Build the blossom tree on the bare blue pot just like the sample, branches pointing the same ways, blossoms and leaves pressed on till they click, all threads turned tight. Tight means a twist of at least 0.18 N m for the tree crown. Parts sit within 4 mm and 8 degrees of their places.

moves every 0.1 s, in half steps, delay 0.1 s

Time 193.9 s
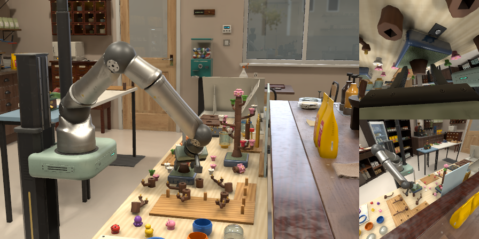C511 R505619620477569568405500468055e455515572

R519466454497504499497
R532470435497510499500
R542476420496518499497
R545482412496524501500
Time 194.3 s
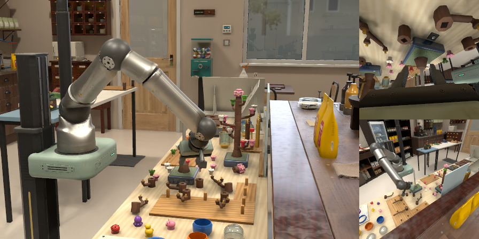C511 R511612608482571568403500474049e452513571

R547484411498524501497
R551488410500524500500
R552488414501526502500
R553486416503526501500
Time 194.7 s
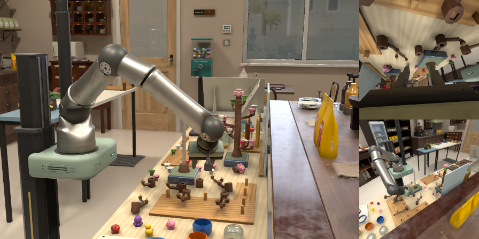C511 R522609588494572570400499492046e451517567

R553486416504524501500
R553486416506526500500
R551488423506526498497
R536498442504520499500
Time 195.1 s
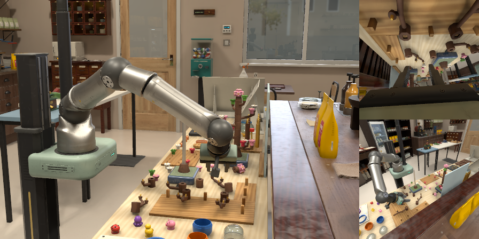C511 R533606570508569572401498512046e454527563

R521510466504514499500
R510508486
hold
R501500502
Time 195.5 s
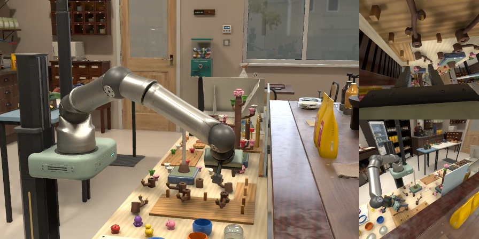C511 R537606563514567573402499520043e455534560

hold
hold
hold
R500518500
R500538500
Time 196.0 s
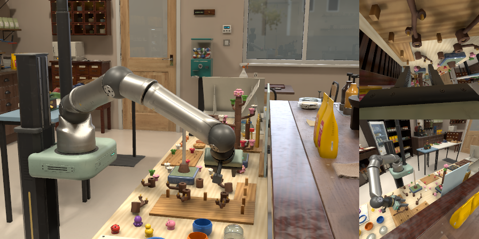C511 R537607563514567572402499520043e455533561

R499556498499502498500
R499566498
R499564498
R502552499
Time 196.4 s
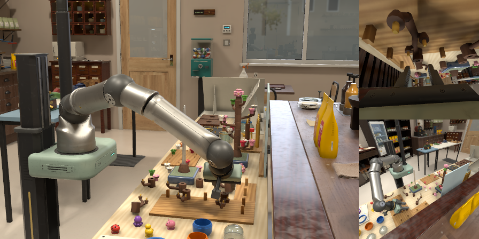C511 R537620563515567572402500521043e456539559

R500536500
R498524501
R500512500
hold
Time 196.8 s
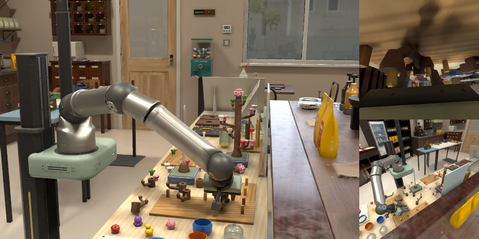C511 R537627563515567572402500521043e457545558

hold
R500500500500500500460
R500500500500500500460
R500500500500500500466
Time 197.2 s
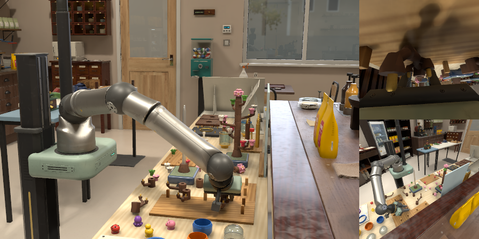C511 R537627563515568572402500521026e458545558

hold
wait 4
R500486500
R499472498
R499466498
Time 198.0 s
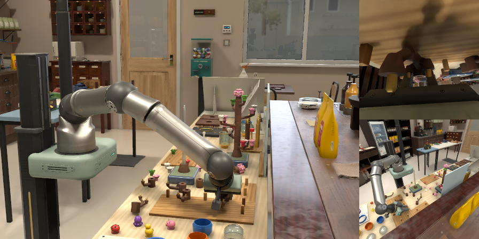C511 R537625563516568572402500521026e457545558

R498464501
R494456508498498501500
R490446520496494501500e495446516
R480434542494488502500
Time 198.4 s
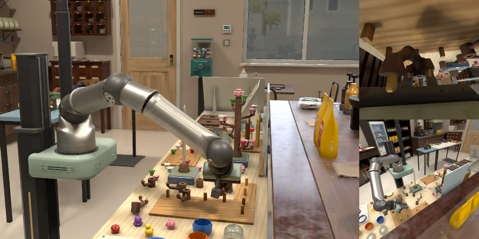C511 R537616564515568571402500520026e456538559

R471424560492484502500
R465418568492482502500
R466420570494480502500
R464422570497480499500
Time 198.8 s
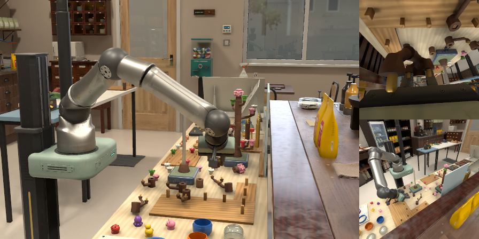C511 R530599577506572569400500508026e452520566

R461422569499480498500
R459422570500480500500
R462422571500480500500
R460422572500482500500
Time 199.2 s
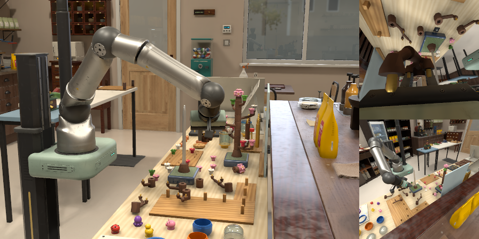C511 R521582593496573568400501493026e445504575

R459422570503482501500
R459420570504482501500
R459422570505482503500
R459426570505482503500
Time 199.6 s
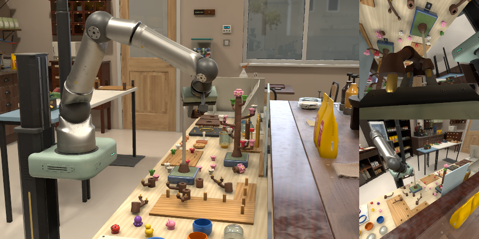C511 R512565608487572568402501480026e438492585

R464438566505484503500
R472464549505488503500
R481490531504492501500
R492502513
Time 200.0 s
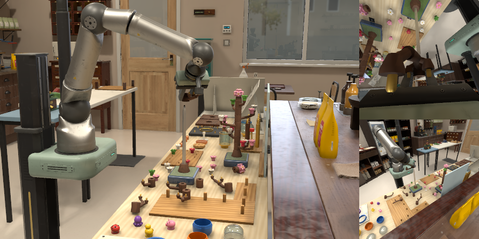C511 R505554621478570568405500470026e433485593

hold
hold
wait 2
R501510502501502502505
R499522503
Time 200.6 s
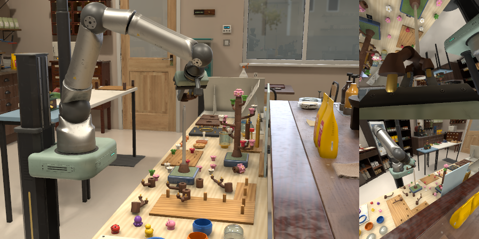C511 R504554622478570568405500469026e433485594

R498528501
R500528500501500502500
R502528499
R500530500
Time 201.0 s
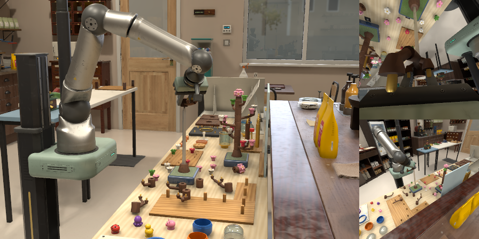C511 R504560622477569569405499470026e434486592

R498530501
R500536500
R500552500
R500570500
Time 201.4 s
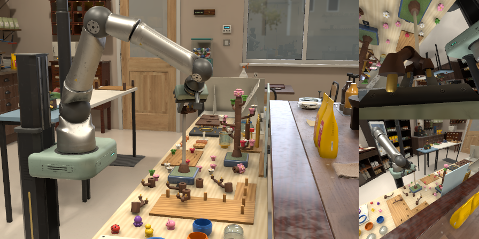C511 R504567622477569569405499470026e436488589

R500580500
R500584500
R500584500
R500584500
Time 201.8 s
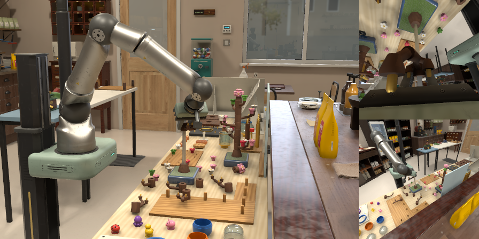C511 R504584622477568569405499470026e442495584

R500584500
R500582500
R500576500
R500566500
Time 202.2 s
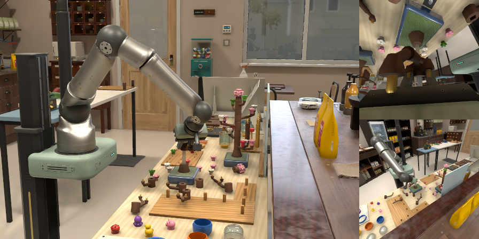C511 R504602622477568569405499469026e449504578

R500546500
R500526500
R500512500
R500504500500500500512
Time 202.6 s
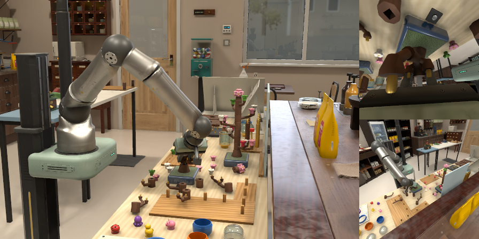C511 R504613622477569569405499470026e453510575

hold
hold
hold
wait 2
R505486488
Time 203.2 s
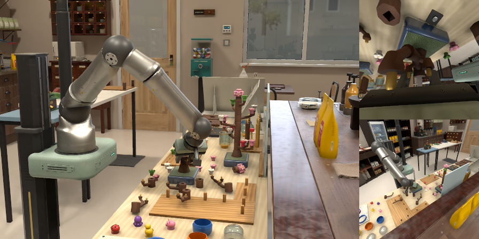C511 R504614622477569569405499470038e453510574

R509472474
R514462466497500499500
R523458465495502497506
R541458476486504496500
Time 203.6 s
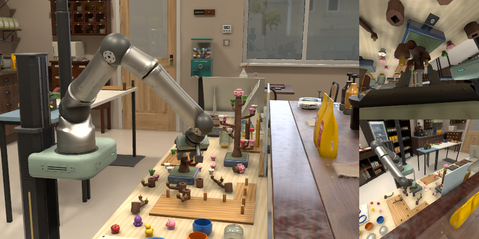C511 R506608617478569569405499470038e451508575

R554464493477504495500
R560478517473504494500
R557494534472504492500
R553520554470502491500
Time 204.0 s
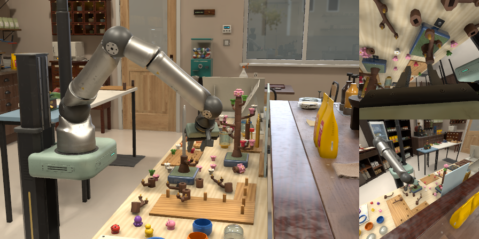C511 R515601615482578560404499472039e453503582

R549542568468502491500
R545556568468504491500
R539562557467508489500
R527556540476506491500
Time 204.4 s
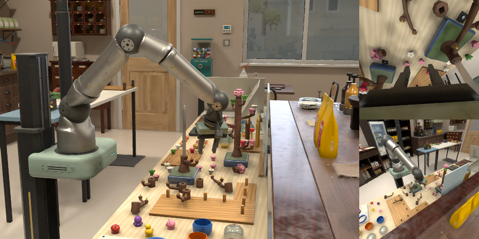C511 R528609629489592538403499475044e462501597

R515544520487504494500
R506526504495502497500
hold
hold
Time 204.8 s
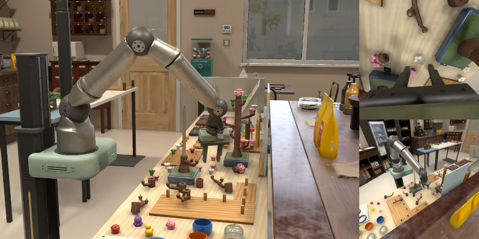C511 R532618635494596527402500478044e468503604

hold
R500516500
R500532500
R499540498
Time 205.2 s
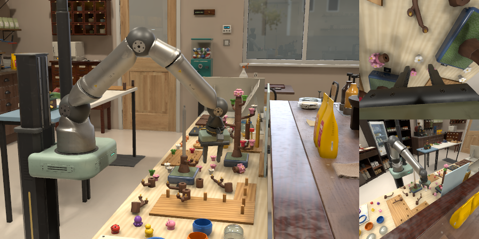C511 R532620635494596527402500478044e469504604

R499540498
R500534500
R501522502
R498512501
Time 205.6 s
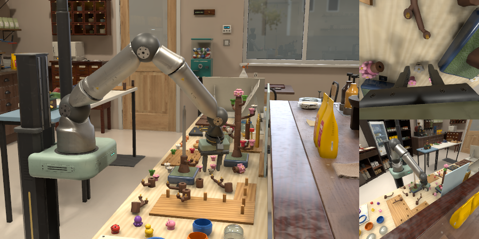C511 R532628634494596527402500478044e472509603

R500504500
hold
R500498500500500500460
R500500500500500500460
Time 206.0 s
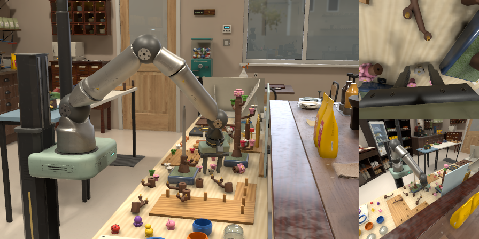C511 R532630635494596527402500478044e473510603

R500500500500500500461
hold
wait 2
R500484500
R499466498
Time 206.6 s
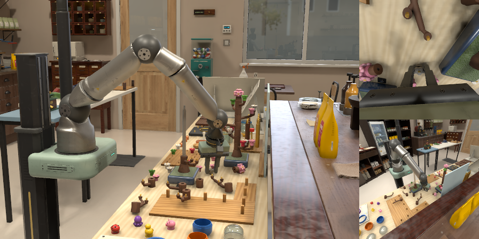C511 R532629635494596527402500478025e473509603

R498448488500502500500e475468506
R494438475501504502500
R485436454501506502500
R474440437503506501500
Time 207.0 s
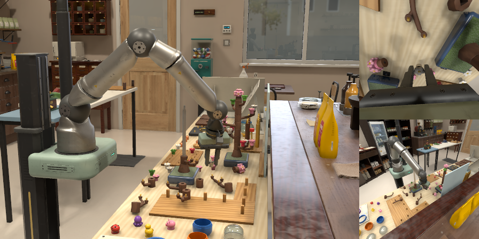C511 R531619632495596527402500480025e468503604

R460442435503506501500
R449444439500506500500
R441448447500506500500
R439456454500508500500
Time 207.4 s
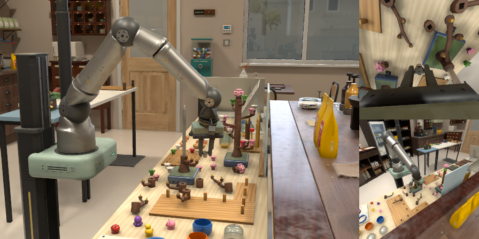C511 R523606618496596528401500485025e455494599

R450472468498506501500
R467488481498504501500
R485498492
hold
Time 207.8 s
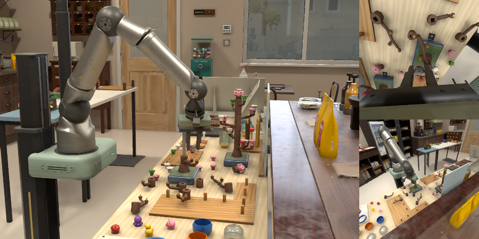C511 R512599611497596528401500489025e443487600

hold
hold
R501514497
R501526497
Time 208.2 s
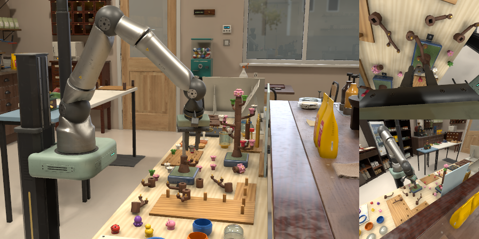C511 R512600610497596527401500490025e443486600

R500530500
R500526500
R500522500
R500520500
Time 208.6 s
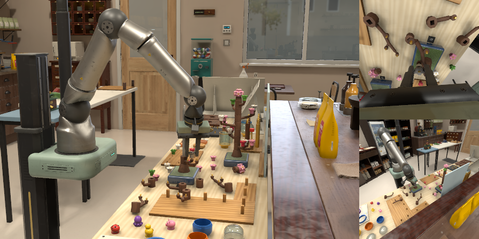C511 R512606610497596527401500490025e446489598

R500518500
R499520503
R499520503
hold
